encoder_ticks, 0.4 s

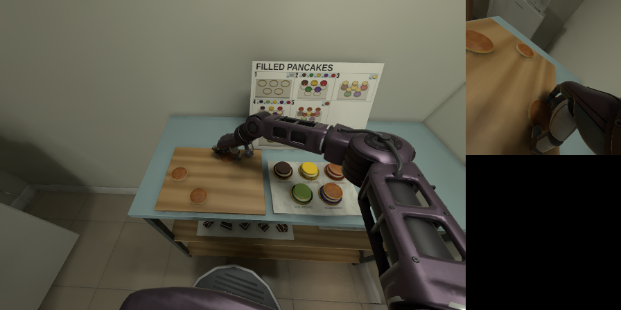R joints 83 7 -103 74 104 -41 -27, 493 149 15, 0 0 -100, 7 100 0, 31, tips 13 10 92, 13 69 93, 5 37 62, -8 33 55, -18 33 50. Torso joints 642. Base. Camera 125 20 508, 61 18 -78, 28 -96 0
2995,2127,881,2888,3229,1585,1739,31,13,10,92,13,69,93,5,37,62,-8,33,55,-18,33,50,642,0,0,2048

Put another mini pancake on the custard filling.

2988,2125,880,2883,3226,1588,1735,33,13,9,92,13,70,92,5,37,63,-8,34,55,-18,33,50,642,0,0,2048
